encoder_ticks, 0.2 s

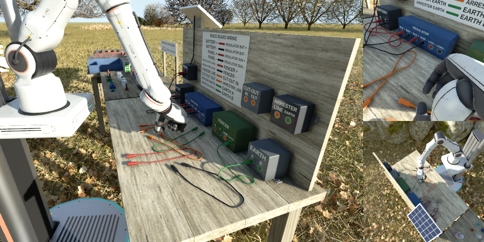R joints 13 37 121 -89 -51 83, 512 83 45, -26 33 -91, 80 60 -1, 9, tips 24 45 155, 25 88 156, 9 62 105, -14 57 94, -31 55 84. Torso joints 591. Base. Camera 520 -806 495, 6 91 -42, 100 -7 0
2196,2466,3428,1032,1470,2994,9,24,45,155,25,88,156,9,62,105,-14,57,94,-31,55,84,591,0,0,2048

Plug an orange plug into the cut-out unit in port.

2185,2474,3429,1031,1468,2981,9,24,45,155,25,88,156,9,62,105,-14,57,94,-30,56,84,591,0,0,2048
